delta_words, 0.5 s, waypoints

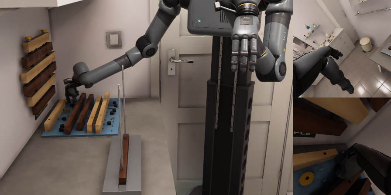R -411 589 1637, -1 100 3, -62 -3 79, 16, tips 17 24 124, 26 69 125, 6 44 75, -13 41 67. L 263 218 918, 0 100 0, 23 0 97, 96, tips 17 13 122, 29 -106 123, 6 -107 125, -18 -107 121. Camera 627, -1 33 94, 100 2 0

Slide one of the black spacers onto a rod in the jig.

R down 11 near 1 tipaway 0 close 3t500503500i500497500m500500499r500500500 L right 0
